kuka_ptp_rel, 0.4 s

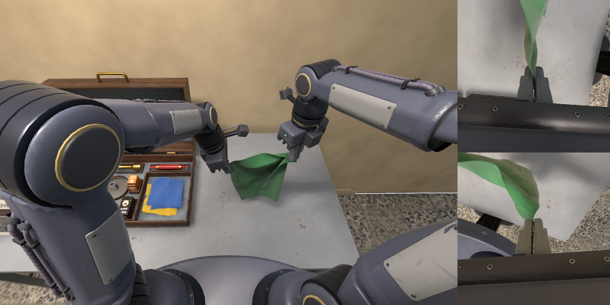R joints -19 12 -2 101 -20 77 -5, 393 -180 350, -5 -2 -100, 48 -88 0, 2. L joints -55 33 -37 106 22 49 -81, 407 3 262, 2 -29 -96, -100 -3 -1, 2. Torso joints 592. Base. Head 0 52. Camera 48 -1 799, 62 0 -78, 0 -100 0

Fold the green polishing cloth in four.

R: PTP_REL {A1 1.48, A2 -0.80, A3 1.09, A4 4.45, A5 -1.31, A6 -4.70, A7 -11.98}
R: GRIP(0.0)
L: PTP_REL {A1 -6.71, A2 -0.81, A3 -4.33, A4 -0.78, A5 -7.79, A6 5.56, A7 7.04}
L: GRIP(0.1)
